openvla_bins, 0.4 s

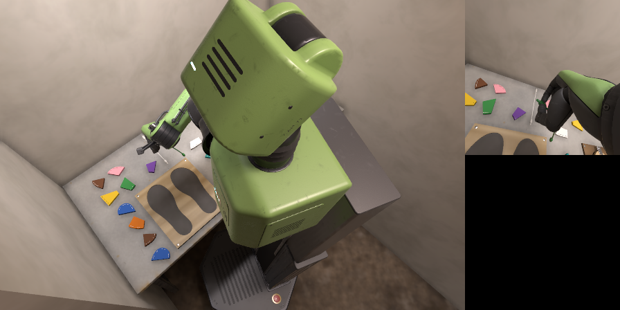R -290 -31 1044, -15 53 84, -51 -76 39, 0, tips 18 35 106, 19 55 108, 6 44 67, -10 41 60. Base. Camera 1105, 1 -49 -87

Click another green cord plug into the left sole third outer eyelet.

97 160 114 120 103 90 0 128 129 128 129 127 128 128 128 128 128 128 128 128 128 128
